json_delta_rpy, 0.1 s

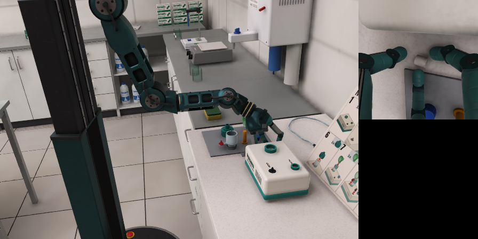R 594 -6 22, 39 -12 -91, -86 29 -41, 34, tips 0 -27 153, 23 13 153, -19 11 150. Base. Camera 418 -1030 682, -13 88 -46, 99 11 -7

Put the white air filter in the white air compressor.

{"arm": {"grip": 0.19, "thumb": {"thumb_x": 0.0, "thumb_y": 2.0, "thumb_z": 0.0}, "index": {"index_x": -2.0, "index_y": -1.0, "index_z": 0.0}, "middle": {"middle_x": 2.9, "middle_y": -2.0, "middle_z": 0.0}}}
